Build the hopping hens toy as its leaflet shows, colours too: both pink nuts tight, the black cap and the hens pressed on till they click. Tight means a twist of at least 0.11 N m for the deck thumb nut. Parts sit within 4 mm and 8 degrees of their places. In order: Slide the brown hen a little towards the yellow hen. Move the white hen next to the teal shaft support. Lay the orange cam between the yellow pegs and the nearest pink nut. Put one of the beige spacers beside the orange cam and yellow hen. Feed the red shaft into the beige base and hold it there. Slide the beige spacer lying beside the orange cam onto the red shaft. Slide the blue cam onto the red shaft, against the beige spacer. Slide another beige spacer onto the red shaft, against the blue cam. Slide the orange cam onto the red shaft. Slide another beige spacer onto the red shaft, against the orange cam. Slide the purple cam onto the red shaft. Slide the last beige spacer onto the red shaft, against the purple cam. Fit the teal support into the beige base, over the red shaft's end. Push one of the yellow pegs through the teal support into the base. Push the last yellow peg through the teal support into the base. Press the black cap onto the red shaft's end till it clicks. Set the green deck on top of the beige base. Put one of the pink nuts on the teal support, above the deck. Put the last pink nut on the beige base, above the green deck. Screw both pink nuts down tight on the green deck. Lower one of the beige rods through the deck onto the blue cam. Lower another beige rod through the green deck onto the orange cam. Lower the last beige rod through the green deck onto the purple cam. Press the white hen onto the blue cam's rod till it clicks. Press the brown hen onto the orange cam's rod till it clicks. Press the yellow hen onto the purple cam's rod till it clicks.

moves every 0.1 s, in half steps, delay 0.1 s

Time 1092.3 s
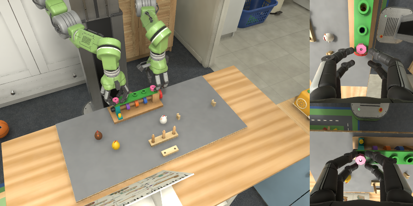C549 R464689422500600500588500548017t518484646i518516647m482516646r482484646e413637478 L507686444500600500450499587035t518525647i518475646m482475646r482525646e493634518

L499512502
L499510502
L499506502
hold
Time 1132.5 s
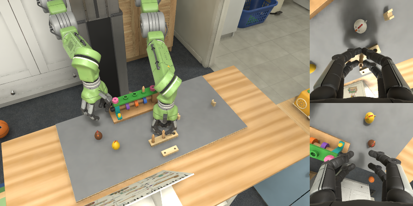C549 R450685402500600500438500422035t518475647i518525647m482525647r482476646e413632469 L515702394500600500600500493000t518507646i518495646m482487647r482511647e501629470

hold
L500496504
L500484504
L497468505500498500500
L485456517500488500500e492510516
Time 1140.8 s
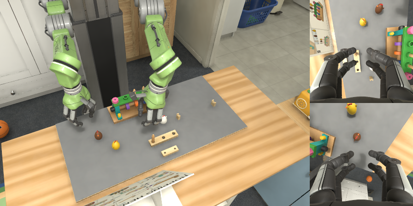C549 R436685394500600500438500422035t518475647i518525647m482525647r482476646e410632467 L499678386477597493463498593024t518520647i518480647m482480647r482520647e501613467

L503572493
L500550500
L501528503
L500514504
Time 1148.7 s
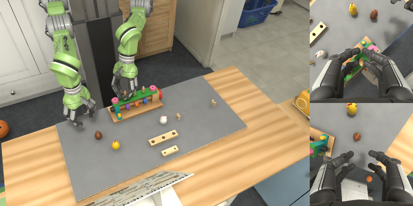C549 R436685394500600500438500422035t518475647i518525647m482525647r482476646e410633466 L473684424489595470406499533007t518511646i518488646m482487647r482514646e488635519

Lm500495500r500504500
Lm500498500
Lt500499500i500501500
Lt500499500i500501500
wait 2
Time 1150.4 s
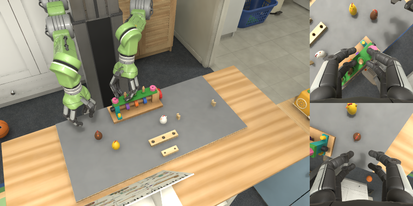C549 R436685394500600500438500422035t518475647i518525647m482525647r482476646e410633466 L473684424489595470406499533024t518520646i518480647m482480647r482520646e488638518

L523452498508500497500t500509500i500491500m500491500r500509500
L550452493519498493500
L577464484529498490500
L594480481535498488500
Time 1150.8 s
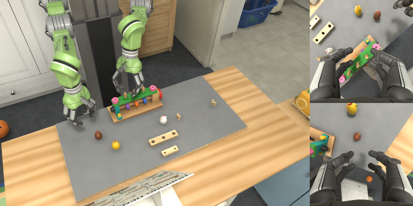C549 R436685395500600500438500422035t518475647i518525647m482525647r482476646e410633466 L480675423492597478405499532042t518529646i518471647m482471647r482529647e488633514

L602488478537500487500
L603492481538498485500
L600500481538498485500
L593514482536500486500
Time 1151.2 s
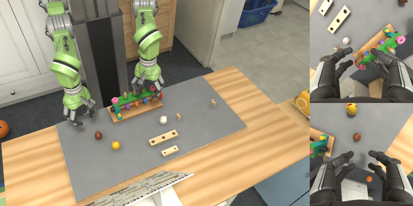C549 R436685394500600500438500422035t518475647i518525647m482525647r482476646e410633466 L501674419501600505405499531043t518529646i518471647m482470647r482529647e492622494

L576542485528500489500
L555568491520500492500
L530584497
L511586501502500496500
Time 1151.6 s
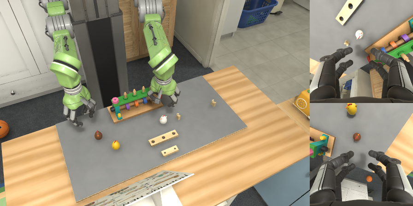C549 R436685394500600500438500422035t518475647i518525647m482525647r482476646e410633467 L515684416507597525405499531043t518529646i518471647m482470647r482529647e498617478

L501572503
L496550503
L497528501
L499514502
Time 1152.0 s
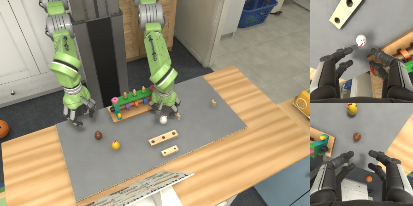C549 R436685394500600500438500422035t518475647i518525647m482525647r482476646e410633467 L516696416508596525405499531043t518529646i518471647m482470647r482529647e499624475

L499504502
hold
hold
hold
L499514502
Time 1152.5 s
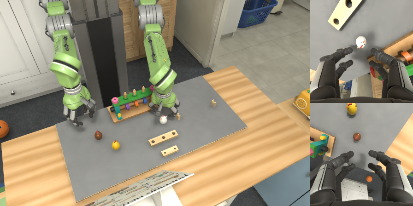C549 R436685394500600500438500422035t518475647i518525647m482525647r482476646e410633467 L516698416508597525405500531043t518529646i518471647m482470647r482529647e499625476

L499530502
L501540503
L501538503
L501532503
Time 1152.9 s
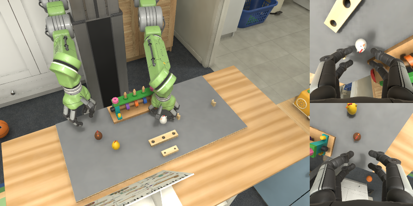C549 R436685394500600500438500422035t518475647i518525647m482525647r482476646e410633467 L516703416508597525405500531043t518529646i518471647m482470647r482529646e499627475

L499522502
L498512504
hold
hold
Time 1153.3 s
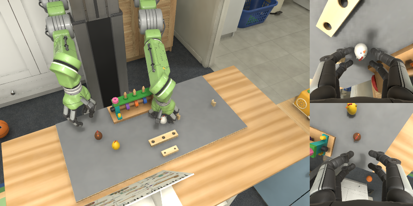C549 R436685394500600500438500422035t518475647i518525647m482525647r482476646e410633467 L516708416508597525405500531043t518529646i518471647m482470647r482529647e499628474

hold
L501500503t500495500i500506500m500506500r500495500
hold
Lt500495500i500506500r500495500
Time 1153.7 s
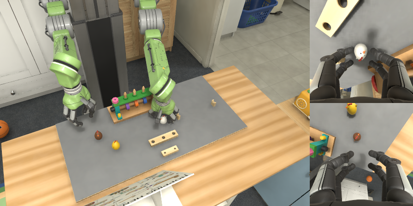C549 R436685394500600500438500422035t518475647i518525647m482525647r482476646e410633467 L516709416508597525405500531038t518527646i518473647m482473647r482527646e499629474

Lt500495500i500506500m500506500r500495500
Lt500495500i500506500m500506500r500495500
Lt500498500i500501500m500506500r500495500
Lt500501500m500506500r500495500
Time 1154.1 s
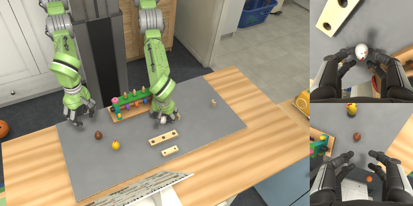C549 R436685394500600500438500422035t518475647i518525647m482525647r482476646e410633467 L516709416508597525405500531029t518522647i518478647m482480647r482521646e499629474

Lm500506500r500495500
Lm500506500r500495500
Lm500506500r500495500
Lm500506500r500495500
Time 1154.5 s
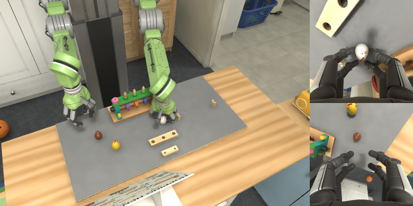C549 R436685394500600500438500422035t518475647i518525647m482525647r482476646e410633467 L516709416508597525405500531031t518524647i518477647m482487647r482516647e499629474

Lm500506500r500495500
Lm500506500r500495500
Lm500505500r500495500
Lr500495500
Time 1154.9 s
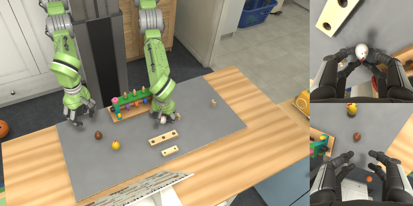C549 R436685394500600500438500422035t518475647i518525647m482525647r482476646e410633467 L516709416508597525405500531031t518524647i518477647m482493647r482510647e499629474

Lr500495500
Lt500497499i500505498m500505497r500497498
Lt500493498i500510497m500510495r500492496
Lt500491498i500513496m500513494r500490495
Lt500492498i500511497
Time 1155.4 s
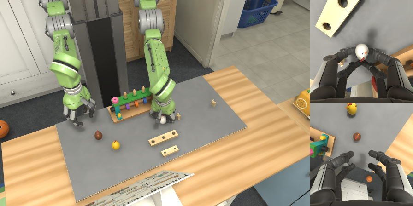C549 R436685394500600500438500422035t518475647i518525647m482525647r482476646e410633467 L516709416508597525405500531028t518523646i518479646m482495647r482508646e499629474

Li500511497
hold
hold
L498470504500504500500
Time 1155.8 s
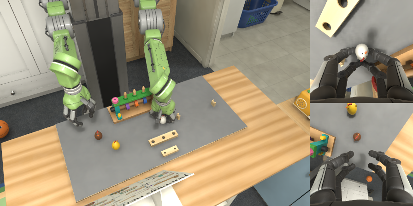C549 R436685394500600500438500422035t518475647i518525647m482525647r482476646e410633467 L516709416508597525405500531027t518522647i518480646m482496647r482508646e499629474

L497442507500510500500
L491422514498526499500
L485420522500542500500
L482428524502554501500
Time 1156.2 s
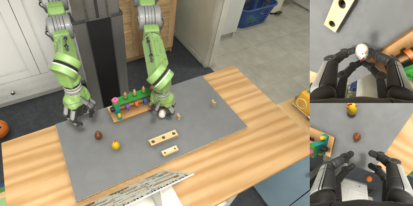C549 R436685394500600500438500422035t518475647i518525647m482525647r482476646e410633467 L515697417511597522410501543027t518522647i518480646m482496647r482508646e498627478

L479444525503558499500
L479460525504558500500
L478468523504558500500
L478472523502558501500
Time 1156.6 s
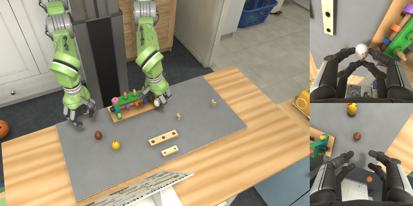C549 R436685394500600500438500422035t518475647i518525647m482525647r482476646e410633467 L511686422519597517434500575027t518522647i518480646m482496647r482508646e493627487

L477474525502558501500
L477474525503558499500
L477474525503558499500
L475476524503558499500
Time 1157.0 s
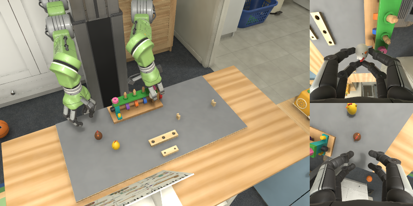C549 R436685394500600500438500422035t518475647i518525647m482525647r482476646e410633466 L506681426525596508471500596027t518522647i518480646m482496647r482508646e490630496

L476478522503558499500
L474478521503558499500
L474478523502556501500
L474482523500556500500
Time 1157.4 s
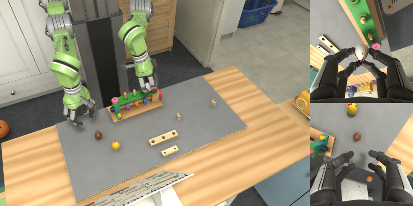C549 R436685394500600500438500422035t518475647i518525647m482525647r482476646e410633466 L501676430527596498513499599027t518522647i518480646m482496647r482508646e488633505

L476486522500552500500
L482494518503540499500
L488502512503526499500
L492504507500514500500
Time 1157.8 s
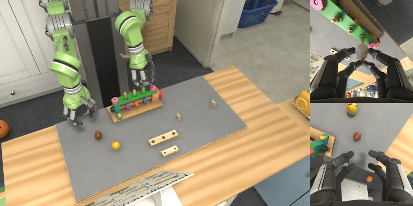C549 R436685395500600500438500422035t518475647i518525647m482525647r482476646e410633466 L497674433525596489545498589027t518522647i518480646m482496647r482508646e487636513

hold
L499500502
L501500503
hold
hold
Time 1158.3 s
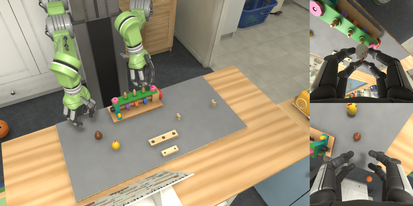C549 R436685394500600500438500422035t518475647i518525647m482525647r482476646e410633466 L496675434525596488548499588027t518522647i518480646m482496647r482508646e487637515

L501504503500498500500
L501512503501496498500
L501514503
L500510504498498499500
